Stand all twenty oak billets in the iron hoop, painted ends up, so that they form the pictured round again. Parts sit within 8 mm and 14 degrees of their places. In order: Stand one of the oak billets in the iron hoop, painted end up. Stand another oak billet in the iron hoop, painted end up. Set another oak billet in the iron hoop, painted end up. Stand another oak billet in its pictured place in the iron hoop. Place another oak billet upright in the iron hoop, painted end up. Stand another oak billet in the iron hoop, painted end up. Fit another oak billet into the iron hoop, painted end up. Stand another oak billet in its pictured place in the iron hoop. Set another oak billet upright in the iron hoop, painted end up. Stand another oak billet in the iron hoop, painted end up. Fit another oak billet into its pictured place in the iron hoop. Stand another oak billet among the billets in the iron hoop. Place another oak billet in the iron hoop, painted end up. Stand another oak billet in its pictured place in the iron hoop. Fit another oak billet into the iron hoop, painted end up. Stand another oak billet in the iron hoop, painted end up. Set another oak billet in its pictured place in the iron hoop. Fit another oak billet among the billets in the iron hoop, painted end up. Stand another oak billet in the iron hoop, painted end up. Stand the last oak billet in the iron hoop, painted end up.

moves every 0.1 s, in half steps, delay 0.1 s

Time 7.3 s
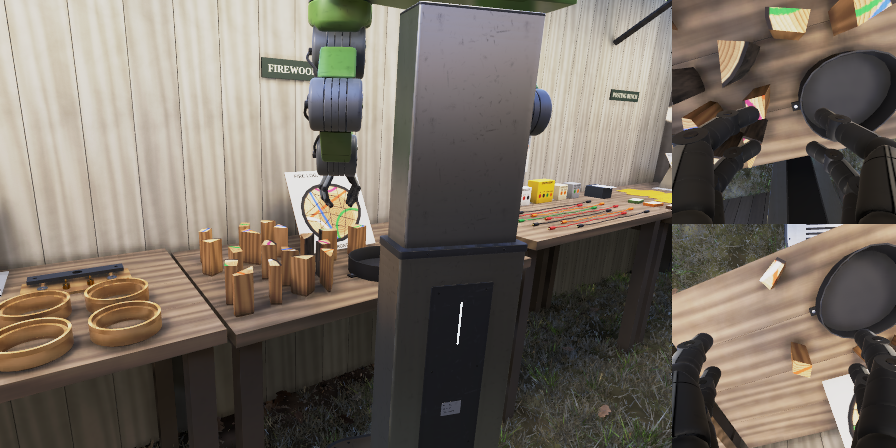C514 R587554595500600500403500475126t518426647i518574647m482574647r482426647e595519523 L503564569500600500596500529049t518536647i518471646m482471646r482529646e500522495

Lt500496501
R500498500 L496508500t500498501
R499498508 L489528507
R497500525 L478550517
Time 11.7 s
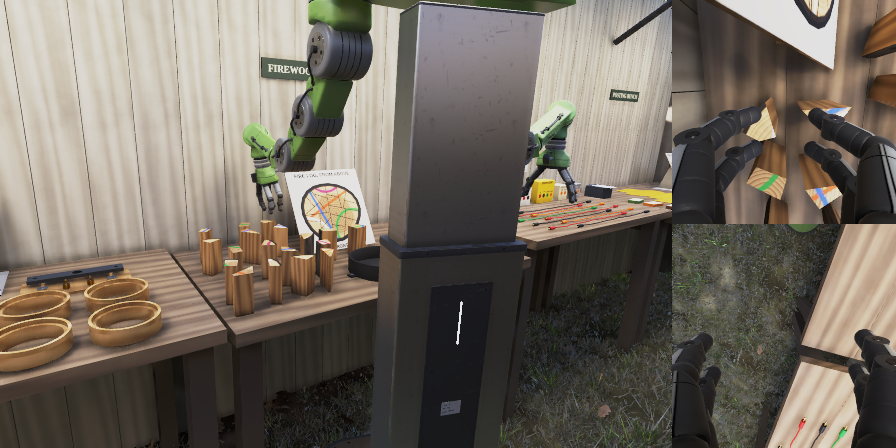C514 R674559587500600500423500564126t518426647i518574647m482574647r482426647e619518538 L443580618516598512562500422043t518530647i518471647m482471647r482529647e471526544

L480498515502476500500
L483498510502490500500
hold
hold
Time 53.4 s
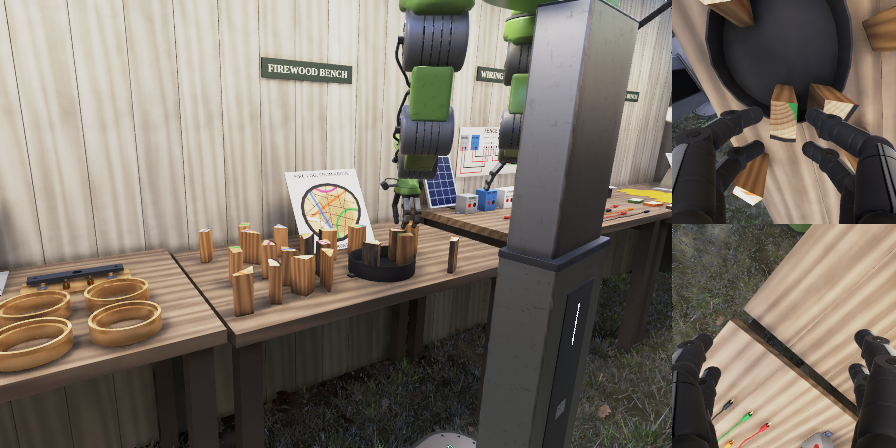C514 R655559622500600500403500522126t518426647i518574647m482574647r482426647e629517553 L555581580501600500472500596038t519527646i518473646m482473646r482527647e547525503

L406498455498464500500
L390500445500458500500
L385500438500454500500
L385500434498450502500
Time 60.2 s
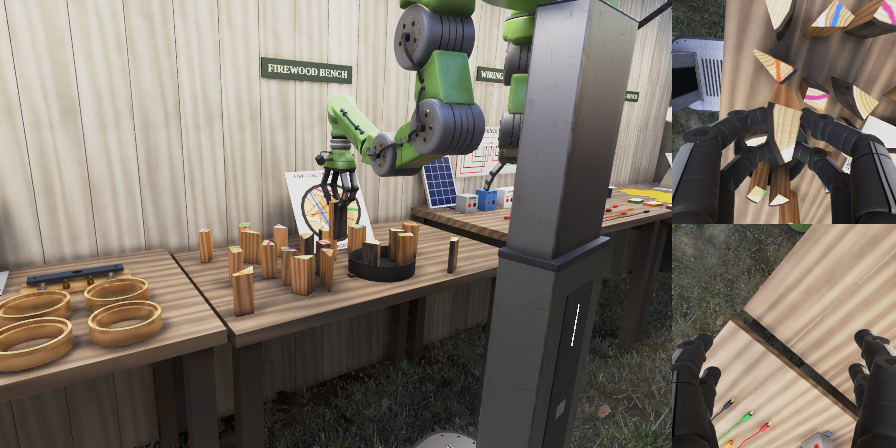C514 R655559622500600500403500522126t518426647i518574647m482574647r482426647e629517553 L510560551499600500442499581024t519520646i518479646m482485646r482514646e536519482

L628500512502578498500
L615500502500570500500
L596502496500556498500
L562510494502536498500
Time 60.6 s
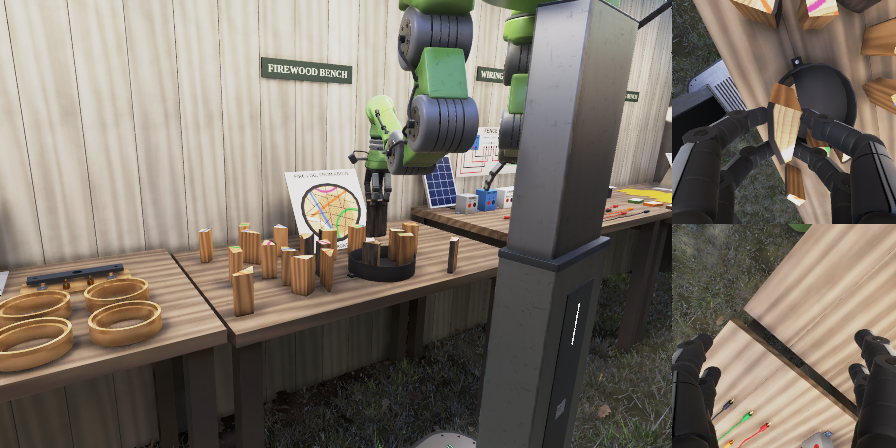C514 R655559622500600500403500522126t518426647i518574647m482574647r482426647e629517553 L536560554499600500493500600024t519520646i518479646m482485646r482514646e543519480

L530514494502518498500
L509510495500508498500
L502502498
hold
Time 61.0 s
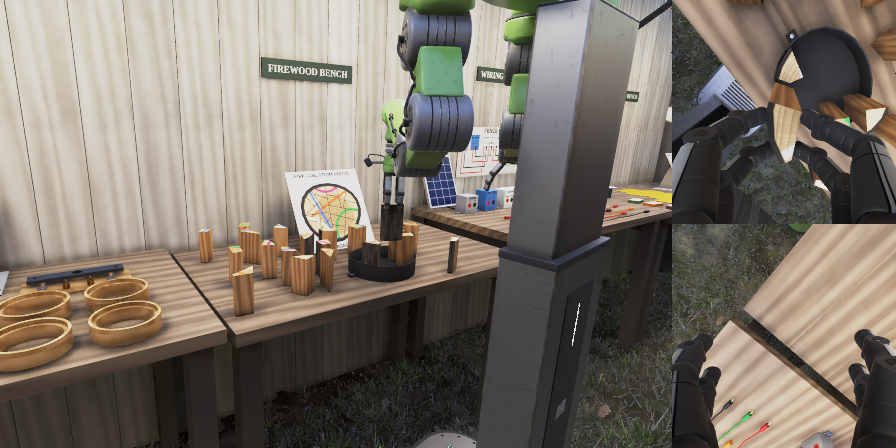C514 R655559622500600500403500522126t518426647i518574647m482574647r482426647e629517553 L542562554500600500506500600024t519520646i518479646m482485646r482514646e543520479

hold
L502502498502498500500
L504508498502496502500
L501514496
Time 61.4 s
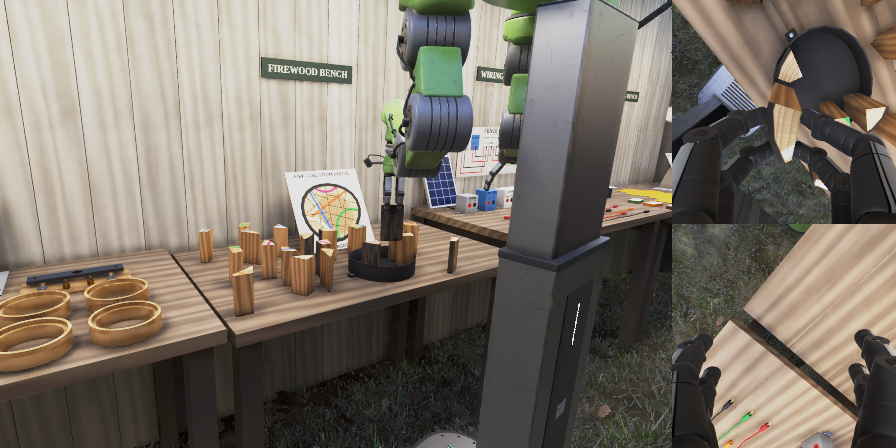C514 R655559622500600500403500522126t518426647i518574647m482574647r482426647e629517553 L543563554500600501505499600024t519520646i518479646m482485646r482514646e543521479

L500520496
L500526498
L500532498t500486494m500518492
L500542498
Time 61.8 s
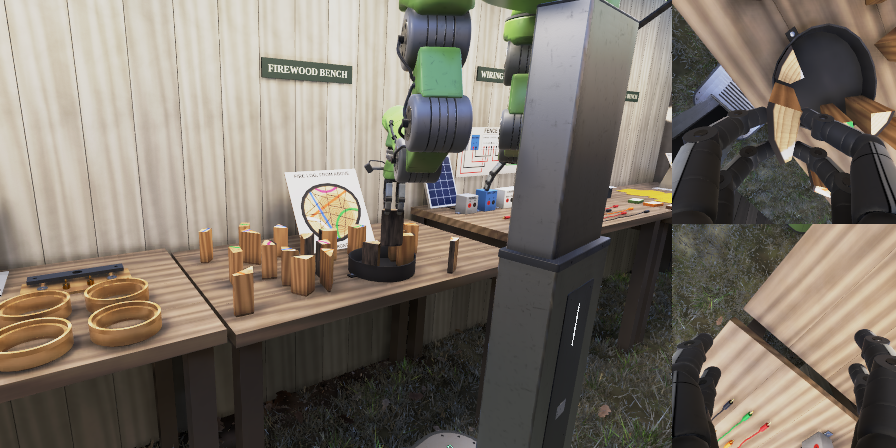C514 R655559622500600500403500522126t518426647i518574647m482574647r482426647e629517553 L543568554499600501505499600024t519520646i518479646m482485646r482514646e544524478

L500548498
L500550496
L500548496
L500548496
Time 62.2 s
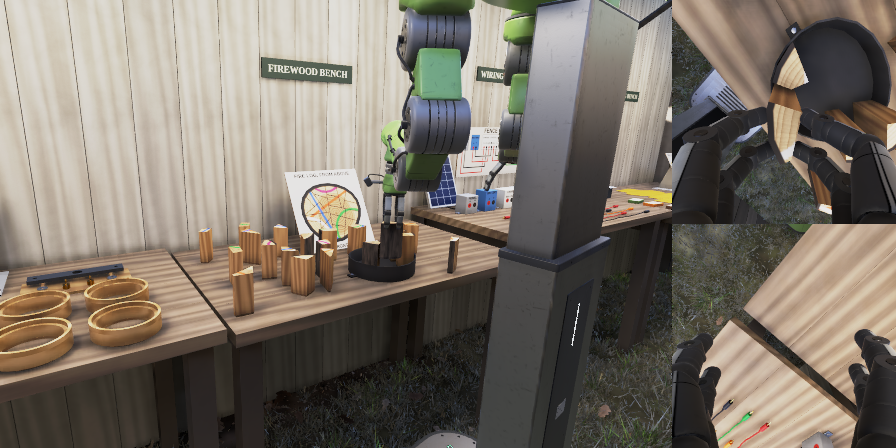C514 R655559622500600500403500522126t518426647i518574647m482574647r482426647e629517553 L543579554499600501505499600024t519520646i518479646m482485646r482514646e544529477

L498550496502502500500
L496544497502504500500
L497536494502504500500
L499526494
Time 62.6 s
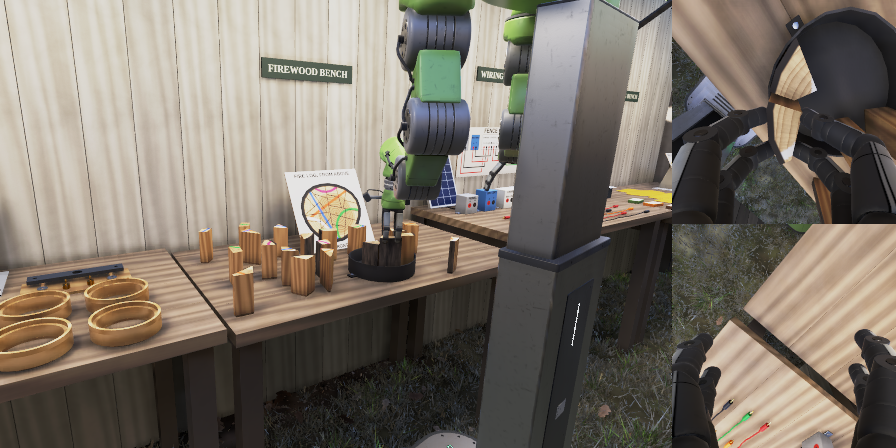C514 R655559622500600500403500522126t518426647i518574647m482574647r482426647e629517553 L542590554499600501506499600024t519520646i518479646m482485646r482514646e543533476

L500516496t500489496i500516494m500514494r500485494
Lt500496499i500505499m500505499r500495499
Lt500501500i500499500m500499500r500501500
Lt500501500i500499500m500499500r500501500
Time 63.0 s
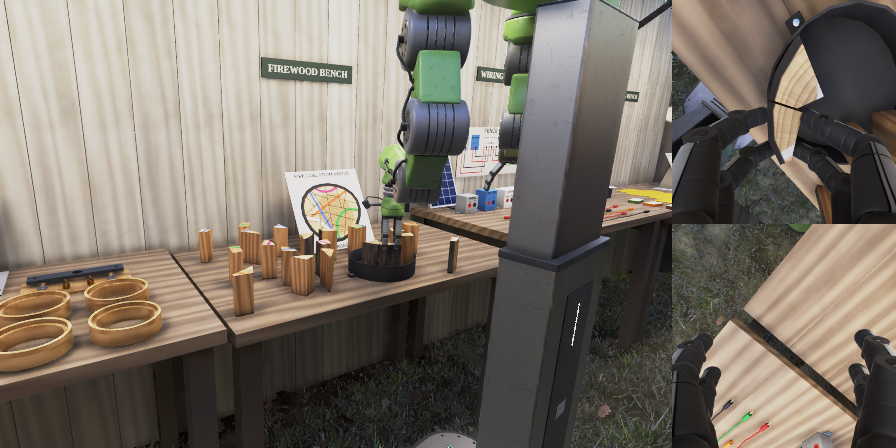C514 R655559622500600500403500522126t518426647i518574647m482574647r482426647e629517553 L542593554499600502507498600026t519520646i518479646m482485646r482515646e543533475

Lt500502500i500498500m500499500r500502500
Lt500502500i500498500m500498500r500502500
hold
Li500500499
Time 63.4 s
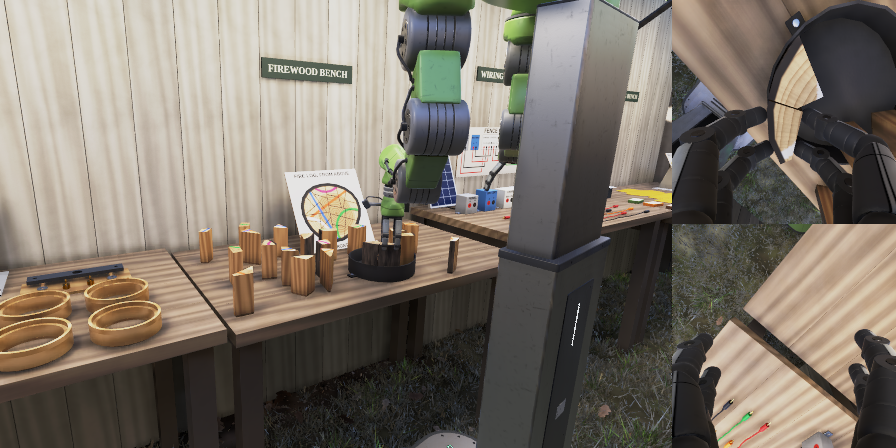C514 R655559622500600500403500522126t518426647i518574647m482574647r482426647e629517553 L542593554499600502507498600031t519523646i518476646m482482646r482518647e543534475

L500500498t500501500m500498500r500501500
Lt500502500r500502500
Li500499501m500495500r500505500
Lt500501500i500498501m500494500r500507500
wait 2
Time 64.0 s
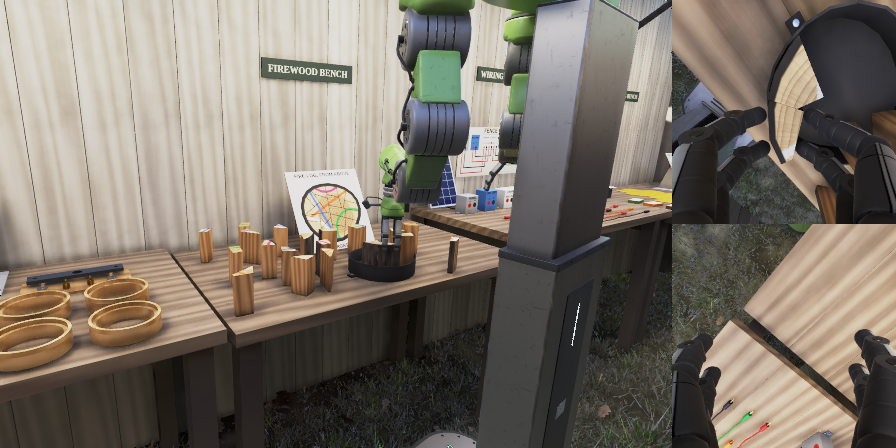C514 R655559622500600500403500522126t518426647i518574647m482574647r482426647e629517553 L542593554499600502507498600034t519525646i518475646m482477646r482523647e543534475

hold
Lm500499500
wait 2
L500480496
L500460496t500503500i500496500m500497500r500503500
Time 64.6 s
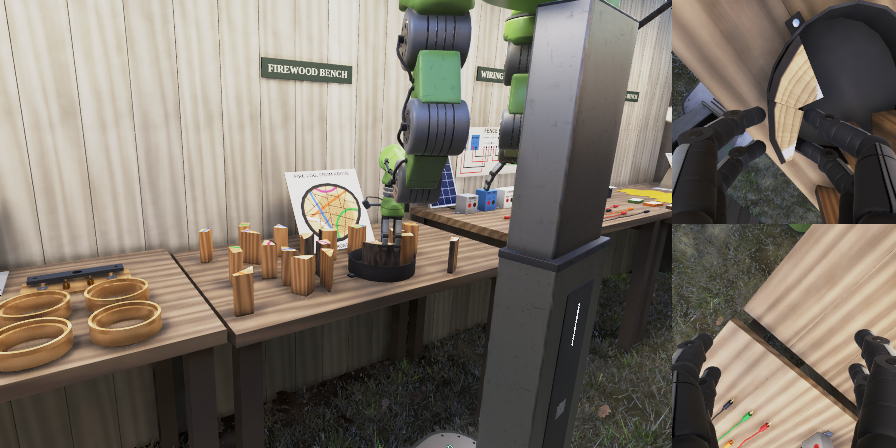C514 R655559622500600500403500522126t518426647i518574647m482574647r482426647e629517553 L542591554499600502507498600034t519525646i518475646m482474647r482525647e543533475

L496444499500496500500t500507500i500493500m500493500r500507500
L488438499498486500500m500494500
L472460501498466500500
L452486504500444500500
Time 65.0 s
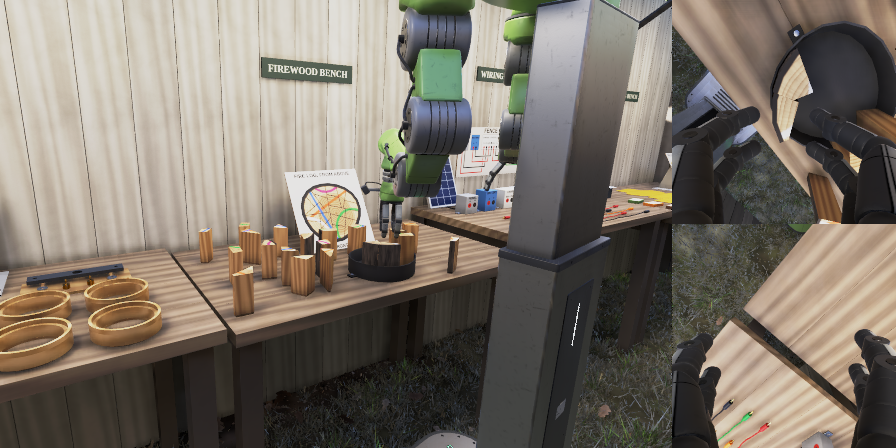C514 R655559622500600500403500522126t518426647i518574647m482574647r482426647e629517553 L539581554499600501494499600047t519532646i518469646m482469647r482532647e543530477

L434498508500424500500
L425498509500412500500
L420498508500408500500
L420498508500408500500
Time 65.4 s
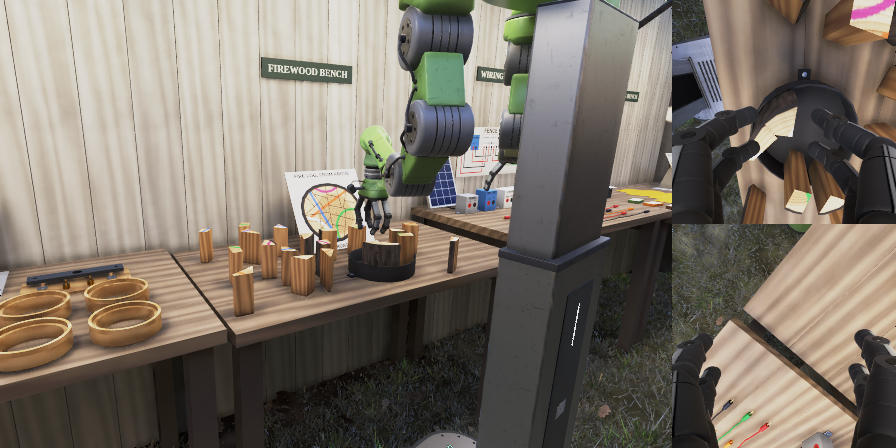C514 R655559622500600500403500522126t518426647i518574647m482574647r482426647e629517553 L523580556499600501436499577048t519532646i518468646m482468647r482532647e539531481

L420500508500408500500
L420498508500408500500
L420498508500410500500
L422500508500412500500
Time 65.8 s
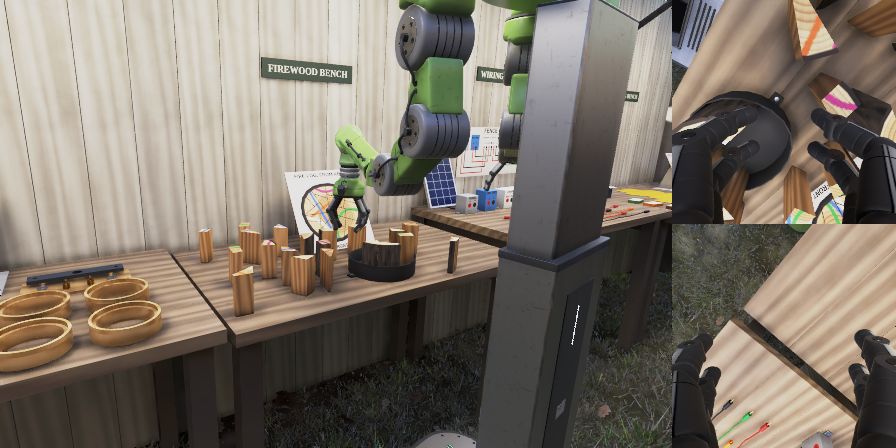C514 R655559622500600500403500522126t518426647i518574647m482574647r482426647e629517553 L506580559500600500401500517048t519532646i518468646m482468647r482532647e533531488

L430510505500422500500
L442518503500436502500
L462520503502458502500
L482518500502478502500
